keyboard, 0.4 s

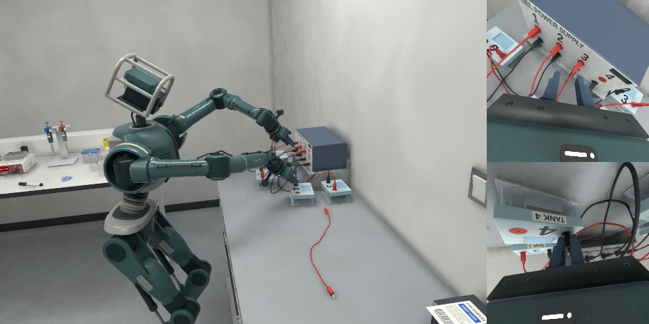R 178 688 1600, 56 70 45, -62 -1 79, 11. L 182 567 1771, 58 71 40, 58 -1 -82, 30. Base. Camera 765, -2 34 94, 100 6 0

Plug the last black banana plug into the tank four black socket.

R> r3 x11
